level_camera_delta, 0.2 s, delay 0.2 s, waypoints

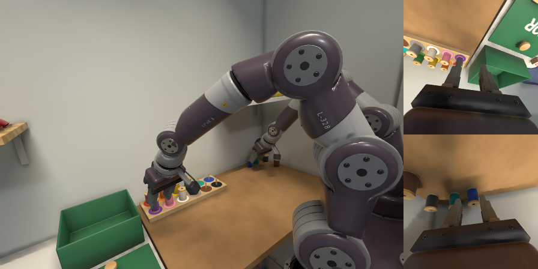R 256 389 914, -29 82 49, -85 1 -52, 41. L -141 304 473, -33 89 33, -72 -1 -70, 41. Base. Camera 1246, -2 25 97, 100 7 0

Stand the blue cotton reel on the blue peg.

R494510509500499499500 L500500500500501501500 B500500500
